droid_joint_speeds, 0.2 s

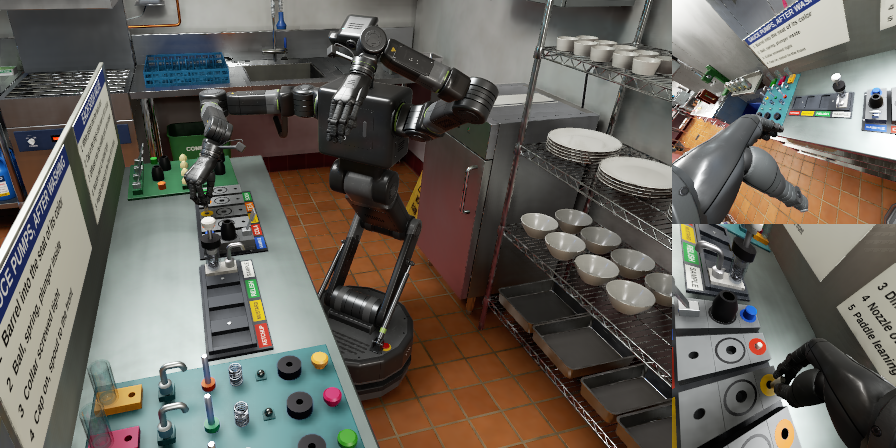R joints 87 61 -85 110 59 -68 54, 515 -273 981, 0 0 -100, 100 0 0, 2, tips 14 38 125, 24 56 127, 6 53 125, -10 43 56, -22 42 51. L joints 129 43 -83 102 92 -97 60, 438 165 1274, 0 0 -100, -100 0 0, 96, tips 15 12 123, 21 -106 124, 4 -106 125, -13 -107 122, -28 -104 102. Torso joints 304. Base. Camera 1510 761 1705, -75 -43 -50, -50 86 2

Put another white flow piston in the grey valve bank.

[-0.12, 0.08, -0.01, 0.09, -0.21, 0.19, 0.13, 0.99, 0.000, 0.000, 0.000, 0.000, 0.000, 0.000, 0.000, 0.000, 0.000, 0.000, 0.000, 0.000, 0.000, 0.000, 0.000, 0.00, 0.00, 0.00, 0.00, 0.00, 0.00, 0.00, 0.00, 0.000, 0.000, 0.000, 0.000, 0.000, 0.000, 0.000, 0.000, 0.000, 0.000, 0.000, 0.000, 0.000, 0.000, 0.000, 0.000, 0.000, 0.000, 0.00]
